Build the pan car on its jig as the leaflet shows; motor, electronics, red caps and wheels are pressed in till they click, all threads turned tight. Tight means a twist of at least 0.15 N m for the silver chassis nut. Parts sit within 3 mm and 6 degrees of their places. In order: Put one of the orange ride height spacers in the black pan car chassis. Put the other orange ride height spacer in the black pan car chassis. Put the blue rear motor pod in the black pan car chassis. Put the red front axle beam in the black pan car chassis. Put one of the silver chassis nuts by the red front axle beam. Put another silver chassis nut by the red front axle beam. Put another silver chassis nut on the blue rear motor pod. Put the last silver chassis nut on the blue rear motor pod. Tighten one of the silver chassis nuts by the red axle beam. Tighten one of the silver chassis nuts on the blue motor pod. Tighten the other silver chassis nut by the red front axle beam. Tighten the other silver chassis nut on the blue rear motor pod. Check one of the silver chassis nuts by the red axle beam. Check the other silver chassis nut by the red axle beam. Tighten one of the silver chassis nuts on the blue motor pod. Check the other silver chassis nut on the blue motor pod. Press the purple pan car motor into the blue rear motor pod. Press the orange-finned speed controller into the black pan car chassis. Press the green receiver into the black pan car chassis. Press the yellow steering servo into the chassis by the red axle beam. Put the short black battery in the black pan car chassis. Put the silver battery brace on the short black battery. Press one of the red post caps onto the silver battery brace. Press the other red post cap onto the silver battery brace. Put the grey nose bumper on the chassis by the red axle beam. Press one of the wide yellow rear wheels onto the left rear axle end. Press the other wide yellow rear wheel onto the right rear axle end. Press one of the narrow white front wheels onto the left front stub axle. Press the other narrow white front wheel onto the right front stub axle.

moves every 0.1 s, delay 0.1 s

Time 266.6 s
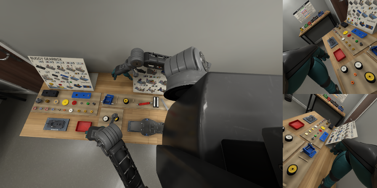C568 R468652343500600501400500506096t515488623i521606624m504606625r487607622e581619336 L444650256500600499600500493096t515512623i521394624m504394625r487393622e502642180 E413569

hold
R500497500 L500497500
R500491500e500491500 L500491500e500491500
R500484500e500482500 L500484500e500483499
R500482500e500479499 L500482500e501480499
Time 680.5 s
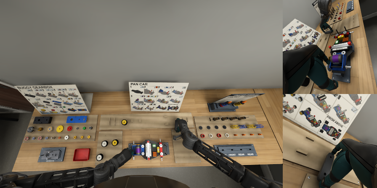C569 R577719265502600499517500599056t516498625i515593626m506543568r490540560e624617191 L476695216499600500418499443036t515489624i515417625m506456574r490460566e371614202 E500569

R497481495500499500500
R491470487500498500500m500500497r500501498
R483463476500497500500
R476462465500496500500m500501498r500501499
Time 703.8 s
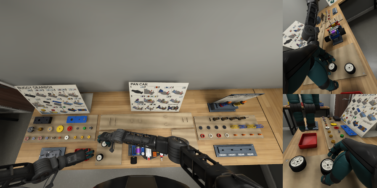C569 R433722233479587456411501545059t516510624i524584625m507584625r490540566e546645230 L411691215499600499406499467058t515490624i524417625m506417625r490460566e358558215 E500569

Rt499504500i500495500m500495500
Rt500504500i500495500m500495500
Rt500504500i500495500m500495500
Rt500504500i500495500m500495500
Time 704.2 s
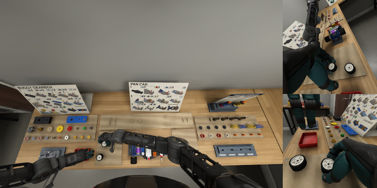C569 R433723233479587456411501545048t515515624i524577625m507577625r490540566e546645230 L411691215499600499406499467058t515490624i524417625m506417625r490460566e358558215 E500569

Rt500504500i500495500m500495500
Rt500499500i500495500m500495500
Rt500504500i500498500m500498500
Rt501513498i499496499m499496498r500500498
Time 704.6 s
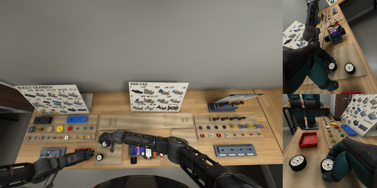C569 R433723233479587456411501545041t515516624i524572626m507572626r490540566e546645230 L411691215499600499406499467058t515490624i524417625m506417625r490460566e358558215 E500569

Rt502522496i499493498m499493497r500500497
Rt502522495i499491498m500491497r500500497
Rt501522495i499488498m500489497r500500497
Rr500500497
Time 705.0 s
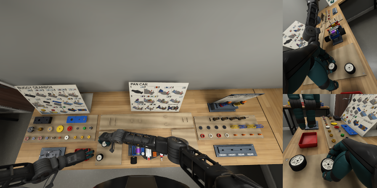C569 R433723233479587456411501545038t515519624i524572625m506572625r490540563e546645230 L411691215499600499406499467058t515490624i524417625m506417625r490460566e358558215 E500569

Rr500500497
Rr500501497
hold
R500497500t502522495r500501498 L500500500500499500500t500505500i500494500m500494500
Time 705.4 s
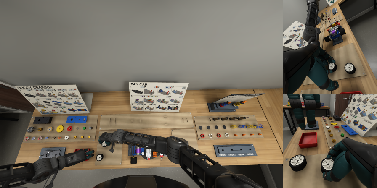C569 R433723233479587456411501545038t515519624i524572626m506572625r490541559e546645230 L411691215499600499406499467058t515490624i524417625m506417625r490460566e358558215 E500569

R501486500 L503503499502493503500t500508500i500491500m500491500
R502473499501499500500r500501498 L507506497504488506500
R506466497502499499500 L509509496504485508500i500497500
R509465497504500499500 L508509496504484509500
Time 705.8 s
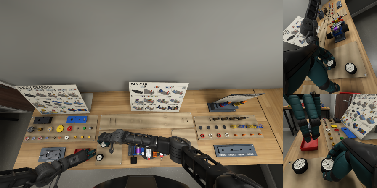C569 R434715232479588456410501545038t515519624i524572626m506572625r490542556e548645230 L413692214494600502410495456074t515497624i524408625m506409625r490460566e358560212 E500569

R512466496505500500500 L508510496505483510500
R526471489511499500500 L509512495506480512500
R543479482518498499500 L511514495507476514500
R556488476522499498500 L513516494507473516500
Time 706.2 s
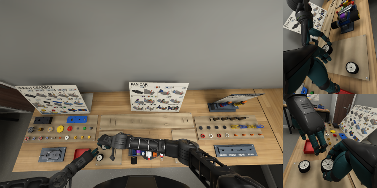C569 R442702229480593468410496543038t515519624i524572626m506572625r490542556e559647227 L416697213477597506427487432075t515498624i524408625m506408625r490460566e357571207 E500569

R559495476524499499500 L514517494508472516500
R559499476525498499500 L513517495508472516500e520566477
R559501475525498499500 L513516497508472516500
R559501476525498499500e555481459 L514516498509472516500
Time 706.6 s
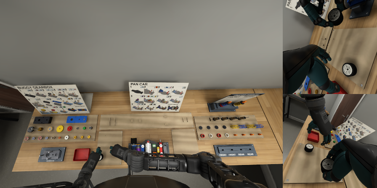C569 R466698221483599501408484537038t515519624i524572626m506572625r490542556e582646213 L419701212454589503463484408075t515498624i524408625m506408625r490460566e361593199 E500569

R559502476525498499500e553475459 L514516497509472516500
R558502477525499499500e548470461 L512515498508474515500
R555502478524499498500e542469469 L510514499507476514500
R554501479524498498500e537469483 L508511499506480512500
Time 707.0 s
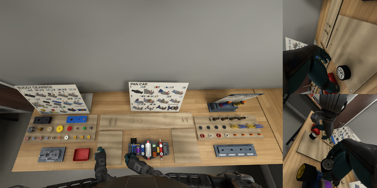C569 R490697211484593534407474526038t515519624i524572626m506572625r490542556e605635196 L424707210437577491503491400075t515498624i524408625m506408625r490460566e376617190 E500569

R555502479525498499500e532472493 L507508500505485509500e530522483
R556502478525498499500e527474498 L504505500503491505500e520511484
R557502478525498499500 Le510504491
R557503479526499499500
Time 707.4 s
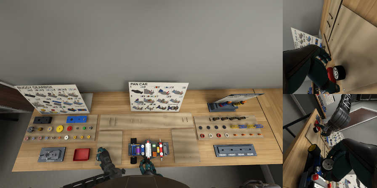C569 R514697203484576563406470512038t515519624i524572626m506572625r490542556e619623191 L426710209431570483523499403075t515498624i524408625m506408625r490460566e388627183 E500569

R558505479526499499500
R549514481522499500500 L500500500500500500500
R534530488515499500500
R517538497509499500500
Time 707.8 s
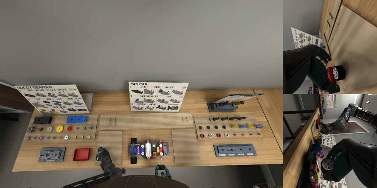C569 R537702194481552583405468499038t515519624i524572626m506572625r490542556e624620190 L427712208431570483523499403075t515498624i524408625m506408625r490460566e390629181 E500569

R506534504
R502522506
R500510504
hold
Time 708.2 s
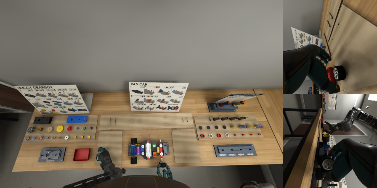C569 R541714195481547586405468496038t515519624i524572626m506572625r490542556e617627189 L427712208431570483523499403075t515498624i524408625m506408625r490460566e390630181 E500569

hold
hold
L496508499501501501500t500494500i500506500m500505500e502500495
L492515498501502501500e504500490
L491517497t500494500i500506500m500505500e504500492
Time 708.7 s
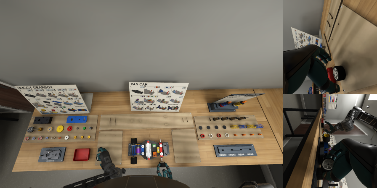C569 R540714195481548586405468497038t515519624i524572626m506572625r490542556e617627189 L426713208430570483523500403072t515497624i524410625m506409625r490460566e390630180 E500569

L492514498t500495500i500506500m500505500
L495508500t500495500i500506500m500505500
Ri498488497r500501500 Lt500495500i500505500m500505500
L500500500t500496500i500505500m500505500
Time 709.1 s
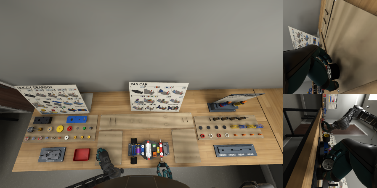C569 R540712196481548586405468497038t515519624i524572626m506572625r490542556e616625190 L422717209430570485521500402057t515489624i524418625m506416625r490460566e390628180 E500569

Lt500496500i500505500m500505500
Lt500496500i500505500m500505500
Lt500496500i500504500m500505500
Lt500496500i500504500m500505500
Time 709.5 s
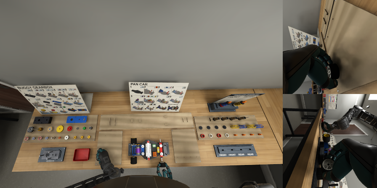C569 R540712196481548586405468497038t515519624i524572626m506572625r490543556e616625190 L422717209430570485521500402046t515484624i524425625m506422625r490460566e390628180 E500569

Lt500501500i500501500m500505500
Li500499500m500505500
Lt500495500i500501500m500501500
Lt501485498i499506499m500503499r500499498
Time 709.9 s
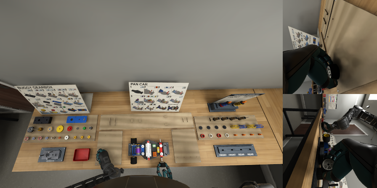C569 R540712196481548586405468497038t515519624i524572626m506572625r490543556e616625190 L422717209430570485521500402043t515485624i524426625m506428625r490460566e390628180 E500569

Lt502477495i499510498m500506497r500500497
Lt501478495i499510498m500510497r500500497
Lt501479495i499512498m500512497r500500497
Lr500500497
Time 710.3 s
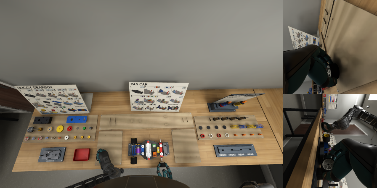C569 R540712196481548586405468497038t515519624i524572626m506572625r490543556e616625190 L422717209430570485521500402038t515480624i524427625m506427625r490460563e390628180 E500569

Lr500500497
Lt502479495r500499497
L501499500
L506489502499502498500r500499497
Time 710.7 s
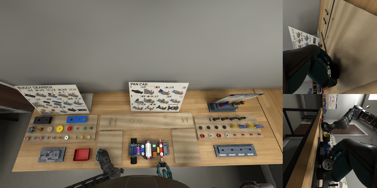C569 R540712196481548586405468497038t515519624i524572626m506572625r490543556e616625190 L422717209430570485521500402038t515481624i524427625m506427625r490459559e390628180 E500569

L513477504498505495500
L528471509497511489500
L542470515495517483500r500499499
L551471518494520479500
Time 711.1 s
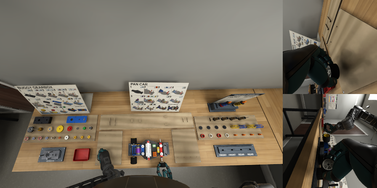C569 R540712196481548586405468497038t515519624i524572626m506572625r490543556e616625190 L429710211435575488513496401038t515481624i524427625m507428625r490458556e386625181 E500569

L553472519493520479500e487494516
L555476520491520479500
L556480522488520480500
L557487523485521481500
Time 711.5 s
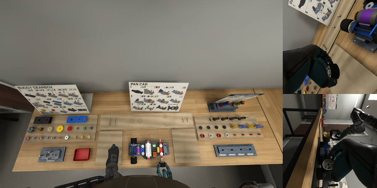C569 R541714195481548586405468497038t515519624i524572626m506572625r490543556e617627189 L453701217457590494482485403038t515481624i524427625m507428625r490457556e383625185 E500569

L559493524482521482500
L561497525480521484500e522527537
L561499526479521485500
L561501526479521485500
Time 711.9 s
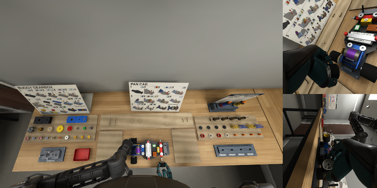C569 R540714195481548586405468497038t515519624i524572626m506572625r490543556e617627189 L478697226477595480449471419038t515481624i524427625m507428625r490457556e388632196 E500569

L561501525479521484500
L562502526478521485500
L562504526478521486500
L560507525479520488500
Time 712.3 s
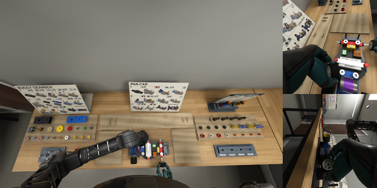C569 R540714195481548586405468497038t515519624i524572626m506572625r490543556e617627189 L500698234486591460425464445038t515481624i524427625m507428625r490457556e405643216 E500569

L556511523479518490500
L548515520482516494500
L540518515485513497500
L533520510487511499500e559489526
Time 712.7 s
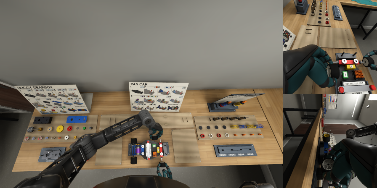C569 R541714195481548586405468497038t515519624i524572626m506572625r490543556e617627189 L526702244483575437408465483038t515481624i524427625m507428625r490457556e432645234 E500569

L523522505491508499500e543487521
L510524499e522491513
L500520496e506496505
hold
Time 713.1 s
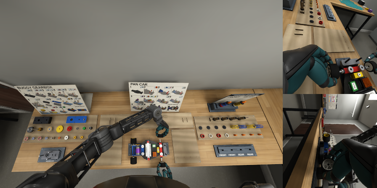C569 R540712197481548586405468497038t515519624i524572626m506572625r490543556e616625190 L535709247475567430406465500038t515481624i524427625m507428625r490457556e450639244 E500569

L500501500
hold
hold
hold
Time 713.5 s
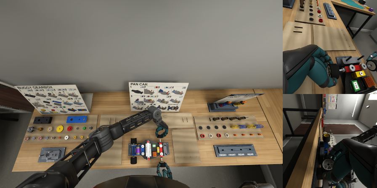C569 R541714195481548586405468497038t515519624i524572626m506572625r490543556e617627189 L535713246476567430406465499038t515481624i524427625m507428625r490457556e451640243 E500569

R500499502501500500500 L500501499498498500500
R499499504 L501502498496497500500e500499502
R499500503501500500500
R500500502 L500500500t503478495m499511496r500499500
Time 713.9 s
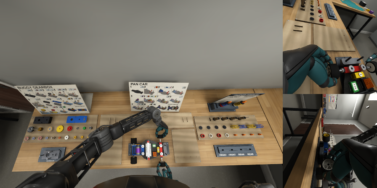C569 R539712197481547586405468497038t515519624i524572626m506572625r490543556e616625190 L535712246478564427406465498038t515481624i524427625m507428625r490457556e450639244 E500569

R500500504 L500500496
R500500507 L500500493e496500500
R500500506 L500500494e496500502
hold
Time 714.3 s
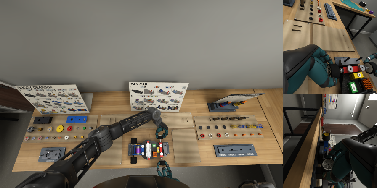C569 R539712199481547587405468497038t515519624i524572626m506572625r490543556e616625191 L535711244478565427406465498038t516481624i524427625m506428625r490456556e449639244 E500569

hold
hold
R500500505 L500500496
R499500509 L500500491
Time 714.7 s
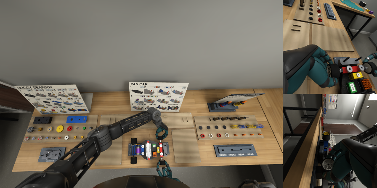C569 R539712200481547587405468497038t515519624i524572626m506572625r490543556e617625191 L535711244478564427406465498038t516481624i524427625m506428625r490456556e449638245 E500569

R500500508501501500500 L500500492
R500500502
R500500500500500500500
hold
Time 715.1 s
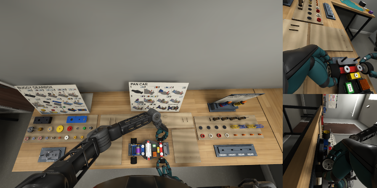C569 R539712202482546587405468497038t515519624i524572626m506572625r490543556e617625192 L535711241478565427406465498038t516481624i524427625m506428625r490456556e448639244 E500569

Lt501478495
Rt502527493i498485496m500488497 Lt501473493i498514497m500513496
R500500502t504542484i497478493m500480493 L500500497t504459485i498522494m500520492r500501501
R500500505t505548479i497474491m499477491 L500500495t505452480i497525492m500523490
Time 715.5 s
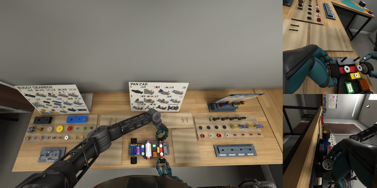C569 R539712202482546587405468497038t515519624i524572625m506572625r490543556e617625192 L535711241478564427406465498038t515481624i524428625m506428625r490456556e448639244 E500569

R500501509t505549478i497473490m499476490 L500500492t506451478i497526491m499525489
R499501513 L500501487t507451478r500500499
R499501518 L500501483t509451478
R499501522t505549478i496474491m498475489 L499502480
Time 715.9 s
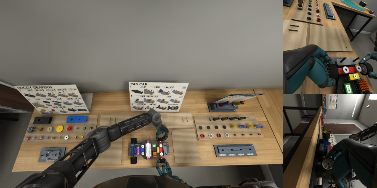C569 R539712203481547586405468497037t516520624i524571625m507572625r490543556e617625192 L535711240478565427406465497036t510480624i523429625m505428625r490457556e447640243 E500569

R499501522 L499503480
L499503481
R500502522 Lt512451478m501524490
R500502520 L498503483
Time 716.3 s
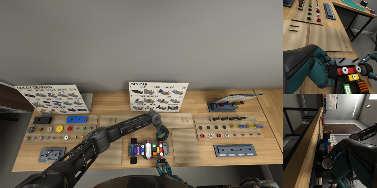C569 R539712203481548585405469496036t518520624i523571625m506571624r490543556e618624193 L535711239479566428406465496036t507480624i523430624m504428624r490457556e446640242 E500569

R500502514 L498503489
R500502508 L498503495
R500501508 L498503496
R500501508
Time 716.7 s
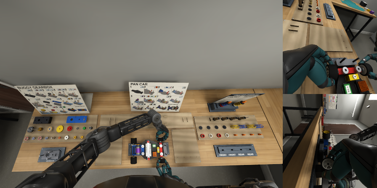C569 R539712203481547586405469496037t517520624i523571625m506571624r490543556e618625193 L535711240479565427406465496036t508480624i523430624m505428624r490457556e446640243 E500569

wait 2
R500501505t503543483i498477493m500479492 L498502497t510457483i498521494m500521492r500499500
R500501501t502537487i499480495m500482494 L498502500t509462487i498518496m501518494
R500501499t501534489i499482495m500484495 L498501502t507466489i498516496m501516495
R500501496t501531491i498484496m500485495 L499501504t506469491i498515496m500515495
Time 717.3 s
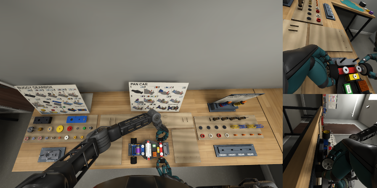C569 R539712203481547587405468496037t518520624i523571625m506571625r490543556e617625192 L535711240478565427406465497037t510480624i524429625m505428625r490457556e447640243 E500569

R500501496t501529492i498485496m500486495 Lt504472492i498514496m499514495
Rt501527493m500486496 Lt503473493i498514497m499514496
Rt502526493i499486497m499487496 L499500503t502474493i498513497m500513496
Ri499487497 Lt502475494
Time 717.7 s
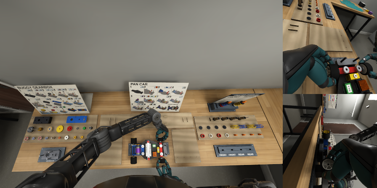C569 R539712202482546587405468497038t516519624i524571625m506571625r490543556e617625192 L535711241478564427406465498038t512481624i525429625m506428625r490456556e448640243 E500569

Rt502519496i499490498m500490497 Lt501481496i498509498m500509497
R500500499t501506499i499497499m501497499 L499500501t500493499i499503499m499503499
R500500500t500499500i500501500m501501500 L499500500t500501500i500499500m499499500
Rt500497500i500503500m500503500 Lt500503500i500497500m500497500
R501500500t500495500i500505500m500505500 L499499501t500505500i500495500m500496500
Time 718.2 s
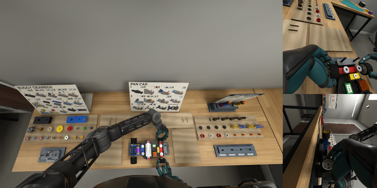C569 R539712202482546587405468497040t516517624i524573625m506572625r490543556e617625192 L535711241478564427406465498040t512482624i524427625m506427625r490456556e447640243 E500569

R502495496t499490500i500512500m500512500r500498504 L500494504t501510499i500488500m500488499r500502504
R504489491t499493500i500509500m500510500r500499505 L501487508t502507500m500491500r500503506
R505483486t499497500i500505500m500505500r500499505 L503480511t502503500i499495500m500495500r500503507
R505479483t499501500r500499505 L503476513i499500500r500501506
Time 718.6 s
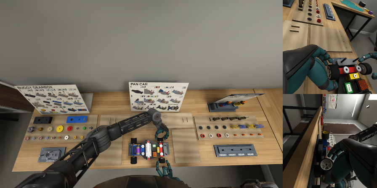C569 R540710201482546587405468497057t516510625i524582626m506581626r490542558e618624192 L535710242478564427406465498056t513490624i525418625m506418625r490458558e447639244 E500569

R504476481r500499505 L504473516t501499500m500501500r500500504
R504475480t500501500i500499500r500499504 L504473517
R504477482 L505474515r500500501
R504481484 L504478513
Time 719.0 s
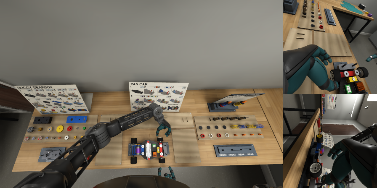C569 R541700193481546587405468497059t515510624i524584626m506583625r490541565e622619189 L537698249478565427406465498059t515490624i524416625m506416625r490460565e446637248 E500569

R502488491 L502487507
L501496503t500499500
hold
L500500500
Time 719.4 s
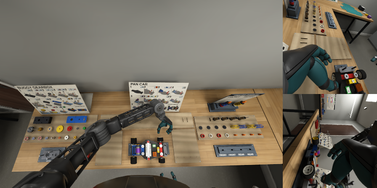C569 R542695188481546587405468496059t515510624i524583626m506583625r490540566e624616188 L538692252478565427406465498059t515490624i524416625m506416625r490460566e447635251 E500569

hold
hold
hold
hold
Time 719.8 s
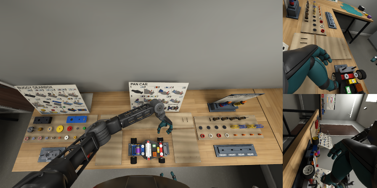C569 R542695188481546587405468496059t515510624i524583626m506583625r490540566e624616188 L538692252478564427406465498058t515490624i524416625m506416625r490460566e447635251 E500569

hold
hold
hold
hold
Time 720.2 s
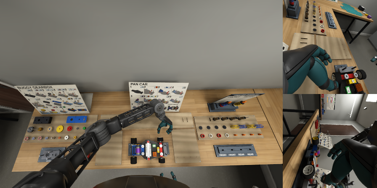C569 R542695189481546587405468496059t515510624i524583626m506583625r490540566e624616188 L538692252478564427406465498058t515490624i524416625m506416625r490460566e447635251 E500569

done
